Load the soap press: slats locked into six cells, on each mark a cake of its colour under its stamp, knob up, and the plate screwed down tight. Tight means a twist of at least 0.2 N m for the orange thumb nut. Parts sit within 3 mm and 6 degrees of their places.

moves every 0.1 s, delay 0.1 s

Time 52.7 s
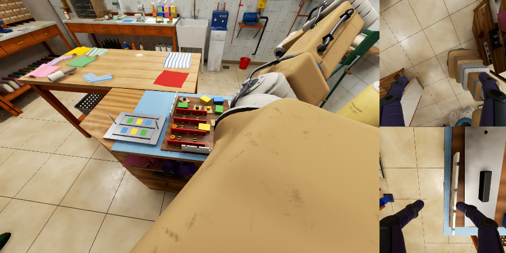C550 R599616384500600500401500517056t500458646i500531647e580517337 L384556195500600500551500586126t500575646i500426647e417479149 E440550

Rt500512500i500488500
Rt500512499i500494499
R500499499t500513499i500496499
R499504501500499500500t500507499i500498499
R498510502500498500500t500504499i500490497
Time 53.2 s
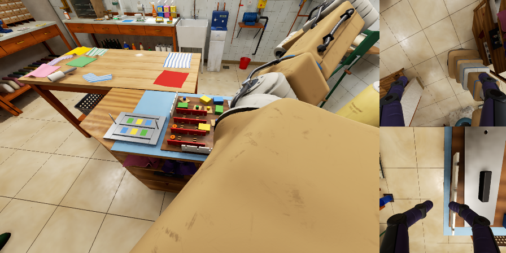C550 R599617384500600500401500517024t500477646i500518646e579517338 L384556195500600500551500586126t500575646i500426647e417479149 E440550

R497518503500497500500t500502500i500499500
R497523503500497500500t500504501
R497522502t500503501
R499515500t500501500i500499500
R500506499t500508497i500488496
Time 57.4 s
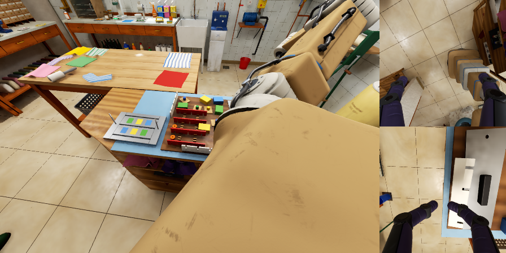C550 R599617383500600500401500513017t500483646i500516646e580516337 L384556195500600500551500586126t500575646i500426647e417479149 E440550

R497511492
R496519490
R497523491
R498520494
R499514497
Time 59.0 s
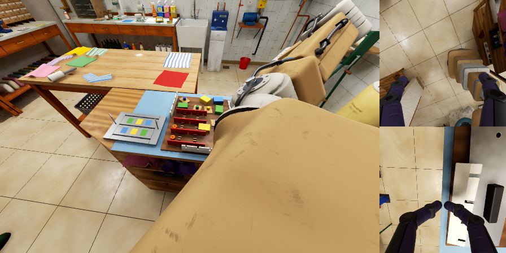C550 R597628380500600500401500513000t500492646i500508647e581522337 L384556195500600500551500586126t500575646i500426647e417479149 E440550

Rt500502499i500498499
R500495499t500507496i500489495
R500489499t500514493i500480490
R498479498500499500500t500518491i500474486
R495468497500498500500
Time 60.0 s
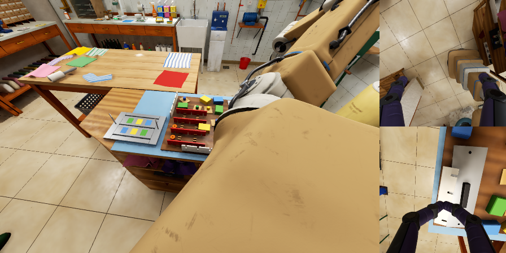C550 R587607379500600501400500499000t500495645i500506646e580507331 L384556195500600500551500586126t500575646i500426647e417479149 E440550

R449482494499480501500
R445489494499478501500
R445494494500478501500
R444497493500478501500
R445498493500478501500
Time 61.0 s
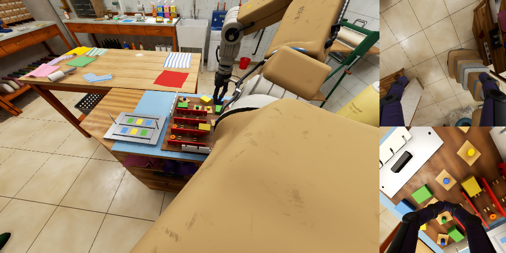C550 R530601374501600500429501429000t500495645i500506646e565500341 L385556195500600500551500586126t500575646i500426647e418479149 E440550

R444498495500478501500
R443498494500478501500
R443498494500478501500
R445498494500478501500
R449498494500480502500
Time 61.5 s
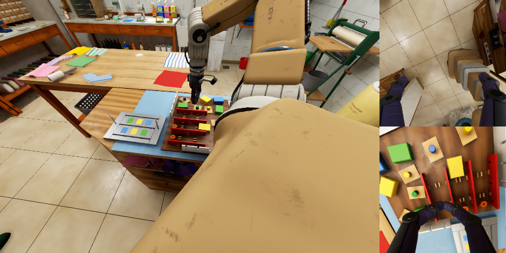C550 R502601372502600500462500407000t500495645i500506646e546502350 L385556195500600500551500586126t500575646i500426647e418479149 E440550

R458498494500484502500
R472498496500489501500
R484498497500493501500
hold
hold
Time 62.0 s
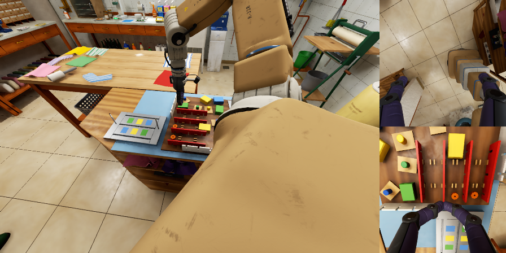C550 R486601370501600500483500401000t500495645i500506646e529500351 L385556195500600500551500586126t500575646i500426647e418479149 E440550

hold
hold
hold
R501498500
hold
hold
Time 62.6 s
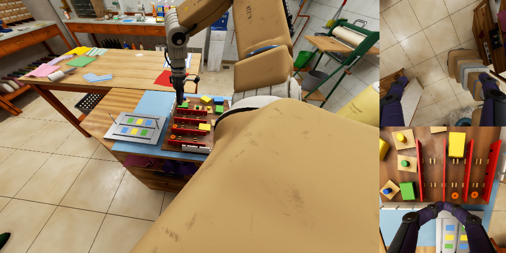C550 R486601371500600500483500401000t500495645i500506646e529500351 L385556195500600500551500586126t500575646i500426647e418479149 E440550

hold
B502501500
B506502500
R500498499 B513504500
B521507499
B527510498
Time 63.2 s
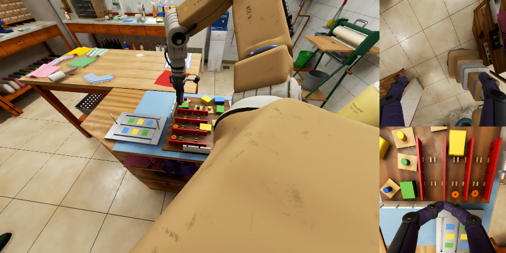C550 R485601371500600500483500401000t500495645i500506646e527500351 L384556195500600500551500586126t500575646i500426647e417479149 E440550

B533512498
B537514498
B542515497
B544515497
B546516497
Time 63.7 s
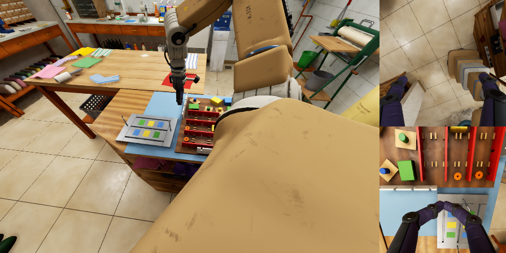C550 R486601371500600500483500401000t500495645i500506646e528499351 L385556195500600500551500586126t500575646i500426647e418479149 E440550

B545516497
B545516497
B543515498
B538514498
B533512498
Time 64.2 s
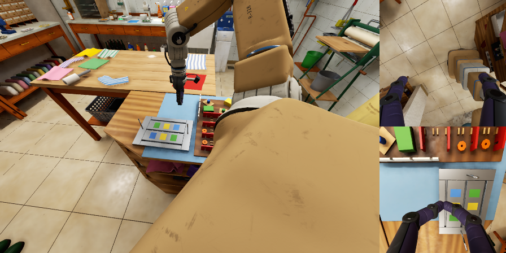C550 R486601371500600500483500401000t500495645i500506646e529499351 L385556195500600500551500586126t500575646i500426647e418479149 E440550

B528510498
B522508499
B515505499
hold
hold
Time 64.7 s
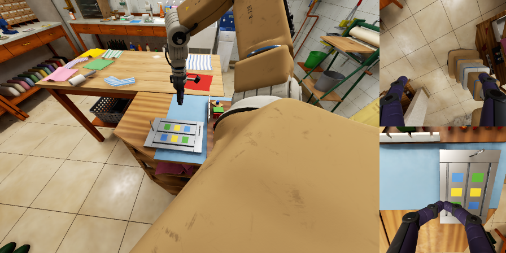C550 R486600371500600500483500401000t500495645i500506646e530499351 L385556195500600500551500586126t500575646i500426647e419479148 E440550

hold
hold
hold
R499503499
R500509498
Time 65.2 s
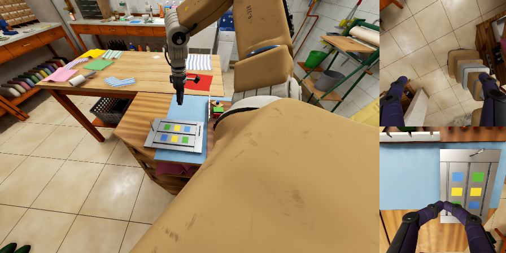C550 R486601371500600500483500401000t500495645i500506646e528499351 L385556195500600500551500586126t500575646i500426647e418479149 E440550

R501517498
R501524498
R501528499
R500530499
R500529499
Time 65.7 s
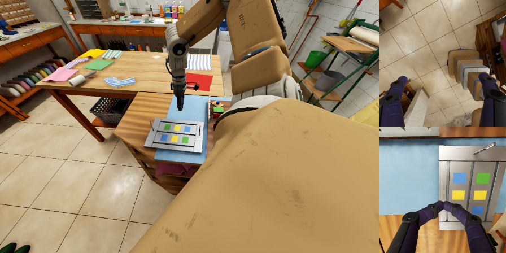C550 R486611371501600500483500401000t500495645i500506646e526505354 L385556195500600500551500586126t500575646i500426647e418479149 E440550

R501528498
R501520498
R501513499
hold
R501501499
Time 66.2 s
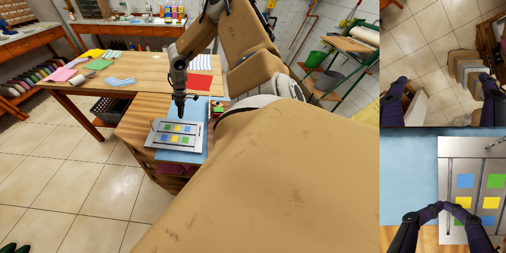C550 R486624371501600500483500401000t500495645i500506646e522513357 L385556195500600500551500586126t500575646i500426647e418479149 E440550

hold
hold
R502492499500502500500t500515491i500476486
R504485501500505500500t500509495i500484491
R513480506500513500500t500497499i500499497
R522479511500522500500t500488501i500510500
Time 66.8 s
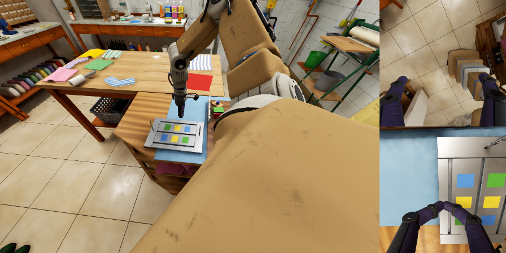C550 R487622371500600500480500402000t500495645i500506646e523512356 L385556195500600500551500586126t500575646i500426647e418479149 E440550

R529484515500529500500t500488501i500511501
R532491517500533500500t500491501
R534496518501535499500 L501499499
R534498518501536499500
R534498518500536499500
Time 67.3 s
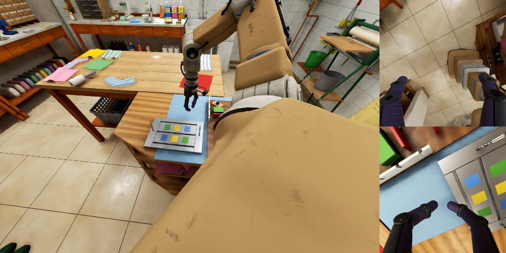C550 R500616379500600500435500424017t500483646i500516646e539512356 L385556195500600500551500586126t500575646i500426647e418479149 E440550

R534498518500535500500
R534498518500535499500
R534498517501535499500
R532498516501533499500
R528498513501528499500
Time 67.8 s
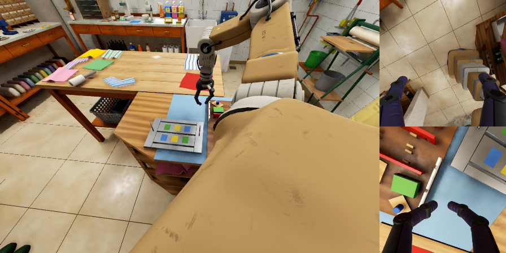C550 R518616389500600499402500478017t500483646i500517647e552518355 L385556195500600500551500586126t500575646i500426647e418479149 E440550

R522498510500521499500
R514498505500514499500
R507499501
R502498499501502500500
hold
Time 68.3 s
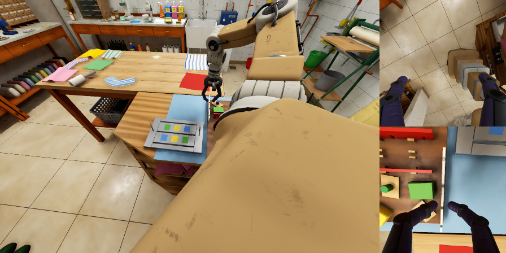C550 R527616394500600499401500512017t500483646i500517647e556522355 L385556195500600500551500586126t500575646i500426647e418479149 E440550

R501498498
hold
hold
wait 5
R501503497
R500510496
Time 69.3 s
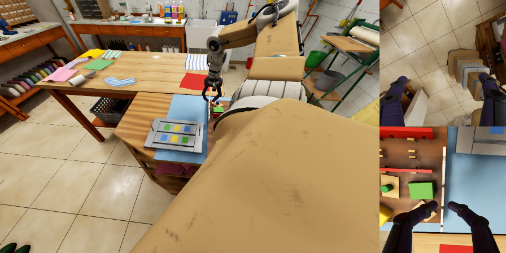C550 R527616394500600500401500512017t500483646i500517647e556522354 L385556195500600500551500586126t500575646i500426647e418479149 E440550

R500517496
R500521497
R501518498
R501512498
R500505499
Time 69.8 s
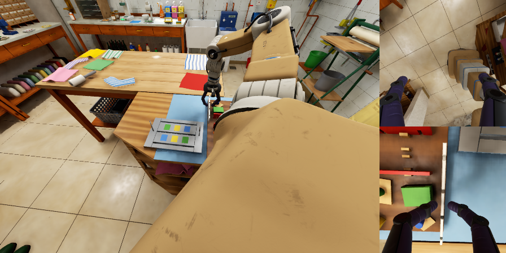C550 R527625393500600500401501512017t500483646i500517647e555527356 L385556195500600500551500586126t500575646i500426647e418479149 E440550

hold
R501498498
hold
hold
Rt500505500i500495500
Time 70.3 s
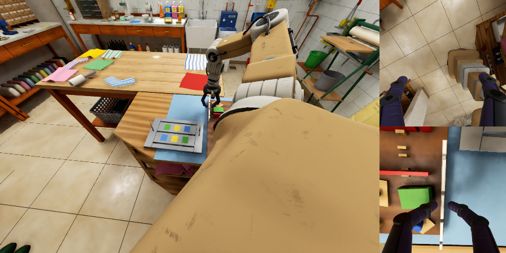C550 R527627393500600500401500512017t500483646i500517647e555528356 L385556195500600500551500586126t500575646i500426647e418479149 E440550

hold
Rt500505500i500495500
Rt500505500i500495500
Rt500505500i500495500
Rt500505500i500495500
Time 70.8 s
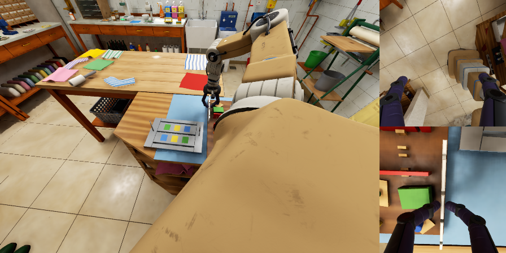C550 R527627393500600500401500512006t500488646i500511647e555528356 L385556195500600500551500586126t500575646i500426647e418479149 E440550

Rt500501499i500498499
Rt500506497i500489495
Rt500513493i500480489
Rt500517491i500475486
R500497498
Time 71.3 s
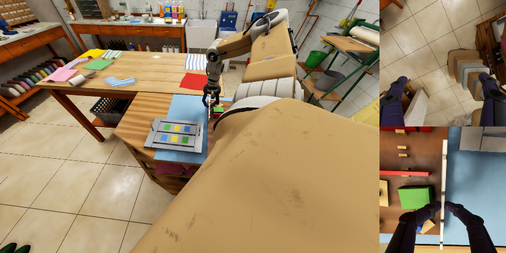C550 R527627393500600500401500512001t500491646i500509646e555528356 L385556195500600500551500586126t500575646i500426647e418479149 E440550

R499491497500498500500
R495485495500494500500
R486482490500485500500
R475482483500476500500
R468486479500469500500
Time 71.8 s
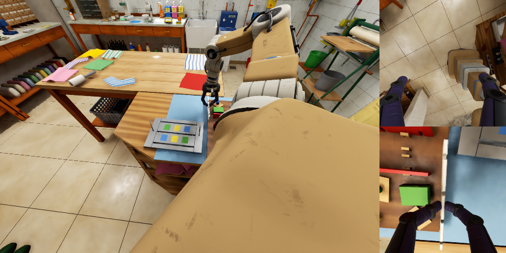C550 R524622392500600500400500502000t500492645i500508646e555525356 L385556195500600500551500586126t500575646i500426647e418479149 E440550

R465492477500465500500
R464496476500463500500
R463497477499464500500
R463498477499464500500
R463498476499464501500
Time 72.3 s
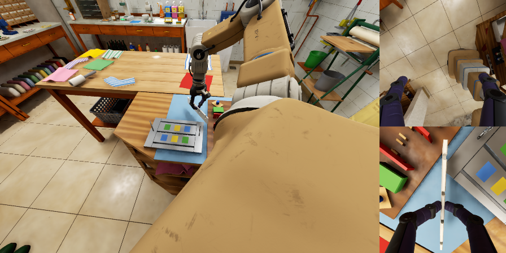C550 R506619381501600500417501444000t500492645i500508646e543516357 L385556195500600500551500586126t500575646i500426647e418479149 E440550

R464498476500464501500
R464499477500464501500
R467501480500468501500
R472504482499473501500
R481506487500481501500
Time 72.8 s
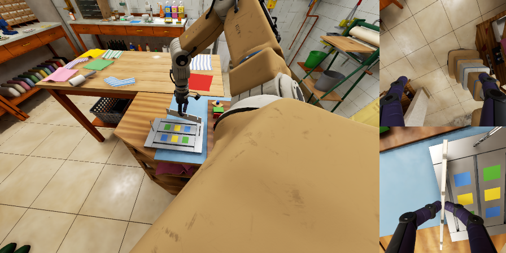C550 R487620370501600501467501406000t500492645i500508646e525511356 L385556195500600500551500586126t500575646i500426647e418479149 E440550

R489507492500488500500
R495504496
hold
R501498499500500501500
hold
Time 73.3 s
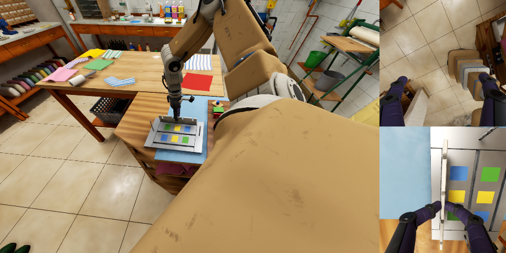C550 R481623367501600500486500401000t500492645i500508646e518512356 L385556195500600500551500586126t500575646i500426647e418479149 E440550

hold
hold
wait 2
R501499500
hold
hold
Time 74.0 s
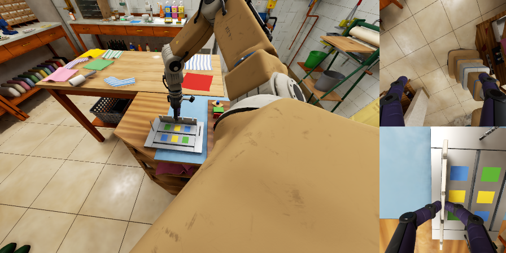C550 R481623367500600500486500401000t500492645i500508646e518512356 L385556195500600500551500586126t500575646i500426647e418479149 E440550

hold
R501499499499500500500
R502501500497500501500
R502502500497500502500
R502503500498500501500
R501504499
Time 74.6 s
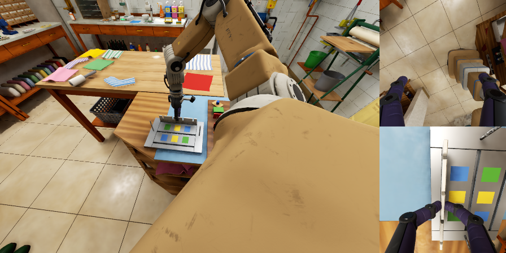C550 R481624367499600497486497401000t500492645i500508646e519513357 L385556195500600500551500586126t500575646i500426647e418479149 E440550

R500504498
R500503498
R501502499
R501501499
R501500499
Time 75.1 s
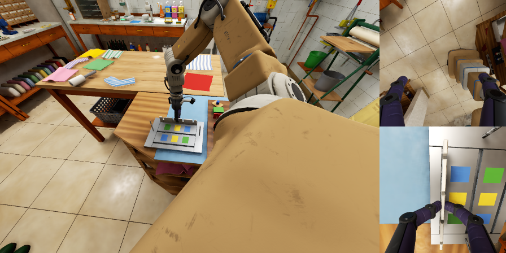C550 R481627367499600496486496401000t500492645i500508646e519515357 L385556195500600500551500586126t500575646i500426647e418479149 E440550

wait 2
Rt500508497i500487495
Rt500499500i500499500
Rt500498500i500502500
R501500499t500496500i500504500
Rt500495500i500506500
Rt500494500i500506500
Ri500504500
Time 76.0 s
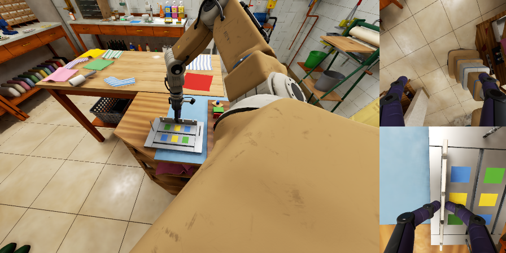C550 R481627367499600496486496401008t500488645i500512646e518515357 L385556195500600500551500586126t500575646i500426647e418479149 E440550

hold
R501495499
R501488499
R506478500500502501500
R513467501500505501500
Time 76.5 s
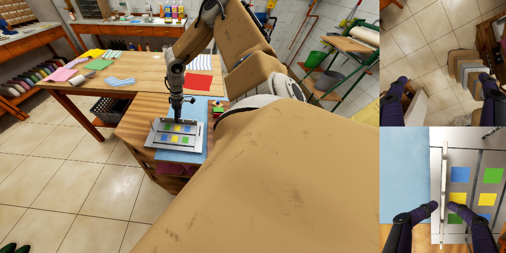C550 R482624367499600496486496401016t500483645i500516646e521513357 L385556195500600500551500586126t500575646i500426647e418479149 E440550

R524464503499509500500
R534466505499514500500
R544474507499518501500
R553480509498522501500
R557488509498523500500e555507489
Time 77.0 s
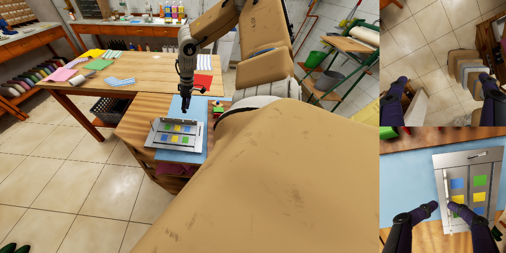C550 R495610370496600496467495406016t500483645i500516646e541508355 L385556195500600500551500586126t500575646i500426647e418479149 E440550

R559493508498524500500e548503484
R559497508498524500500e540496480
R560498508498524500500
R560498508498524500500
R560498508499525501500
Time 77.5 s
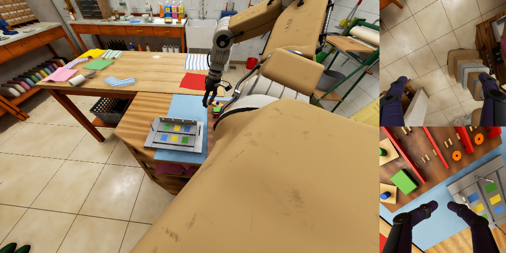C550 R524607374491599495432490427016t500483645i500516646e565508345 L385556195500600500551500586126t500575646i500426647e418479149 E440550

R560499508499524501500
R559499508498524501500
R559498509498524501500
R558498509499524501500
R559498508499524500500
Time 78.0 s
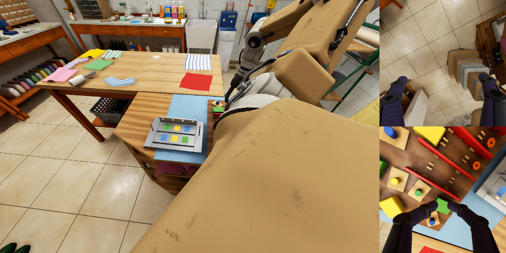C550 R554607379486599496408486463016t500483645i500516646e575505336 L385556195500600500551500586126t500575646i500426647e417479149 E440550

R558498508499523500500
R556499508498523501500
R553499508499522501500
R542499506499517500500
R529498503500512500500
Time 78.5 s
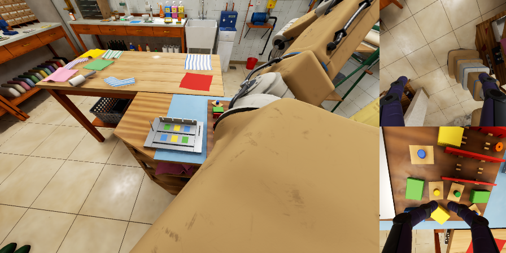C550 R583607384483599500402483504016t500483645i500516646e580510334 L384556195500600500551500586126t500575646i500426647e417479149 E440550

R516498501500507500500
hold
hold
R500499498
hold
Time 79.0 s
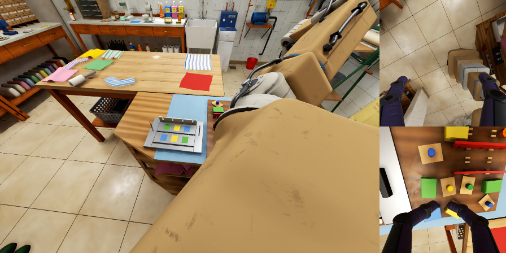C550 R591607385483598501403483516016t500483645i500516646e580513335 L384556195500600500551500586126t500575646i500426647e417479149 E440550

B498499500
B490496501
B478492502
R504499498500500500500 B466487504
R504499498 B455483505
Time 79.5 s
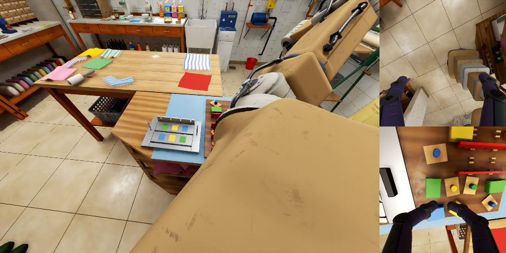C550 R593606385483599501403483516016t500483645i500516646e581513334 L385556195500600500551500586126t500575646i500426647e418479149 E440550

B448481505
B443479505
B440477506
B440477506
B444479506
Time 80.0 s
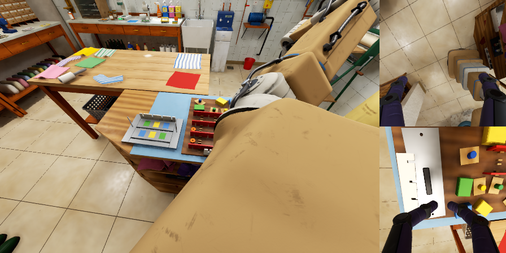C550 R592607385483599501403483516016t500483645i500516646e577513335 L385556195500600500551500586126t500575646i500426647e414479150 E440550

B450481505
B456484504
B467488503
B479492502
hold
